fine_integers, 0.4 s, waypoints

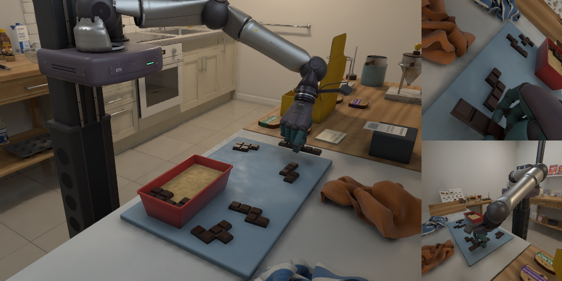R 591 217 41, 0 0 -100, 7 -100 0, 9, tips 18 30 106, 18 64 107, 6 45 63, -10 43 56, -22 42 51. Base. Camera 869 -644 450, -51 76 -40, 83 56 1
59068,21677,4063,-31363,-1148,39,919,1810,2998,10617,1775,6359,10749,637,4477,6270,-1041,4317,5553,-2205,4197,5098,0,0,0

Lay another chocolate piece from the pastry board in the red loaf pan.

56402,14858,6118,-30291,-7925,-14,0,1828,3521,10362,1880,5739,10488,637,4479,6260,-1064,4352,5526,-2149,4129,5103,-11,4,0
